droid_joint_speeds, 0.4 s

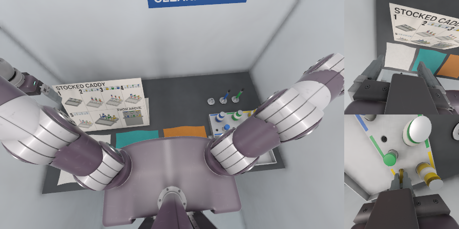R joints 59 36 39 92 1 14 -135, 241 -491 82, 0 1 -100, 96 -27 0, 11. L joints 45 26 -6 109 0 52 -45, 336 462 342, 0 0 -100, 0 -100 0, 94. Torso joints 802. Base. Head -6 66. Camera 1 -6 855, 40 -4 -91, -10 -100 0

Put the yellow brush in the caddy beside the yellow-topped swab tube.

[0.00, 0.06, 0.01, -0.04, 0.00, -0.04, -0.01, 1.00, 0.00, 0.00, 0.00, 0.00, 0.00, 0.00, 0.00, 0.00, 0.000, 0.000, 0.000, 0.000, 0.00, 0.00]
